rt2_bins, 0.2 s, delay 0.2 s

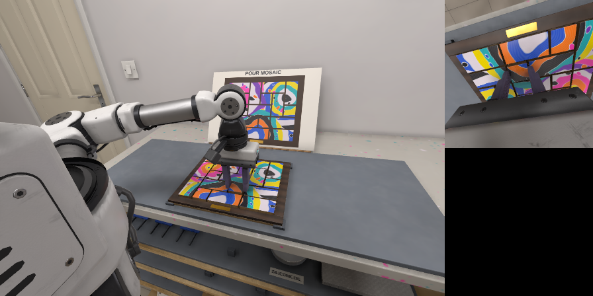R 600 -49 45, 0 0 -100, 1 100 0, 37. Base. Camera 194 -193 389, 81 35 -47, 35 -93 -9

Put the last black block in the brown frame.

0 128 128 131 128 128 128 143 128 128 128
